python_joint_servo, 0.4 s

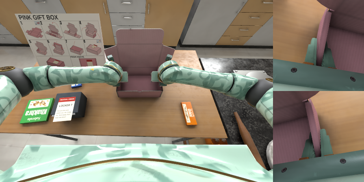R joints 63 35 -83 109 59 -95 -75, 504 -128 835, 49 0 -87, 0 -100 0, 10. L joints 71 30 -93 107 60 -93 -67, 504 97 835, 50 0 -86, 1 -100 0, 9. Torso joints 318. Base. Head 0 60. Camera 139 0 1337, 50 0 -87, 0 -100 0
right.servo_j([1.105, 0.608, -1.442, 1.905, 1.034, -1.651, -1.309])
right.gripper.move(0.010)
left.servo_j([1.241, 0.520, -1.618, 1.866, 1.051, -1.624, -1.161])
left.gripper.move(0.009)
torso.move(0.318)
base.move(0.000, 0.000, 0.000)
head.move(-0.001, 1.052)

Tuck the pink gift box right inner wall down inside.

right.servo_j([1.078, 0.602, -1.455, 1.860, 0.981, -1.592, -1.336])
right.gripper.move(0.009)
left.servo_j([1.243, 0.518, -1.617, 1.859, 1.061, -1.625, -1.164])
left.gripper.move(0.000)
head.move(-0.003, 1.051)
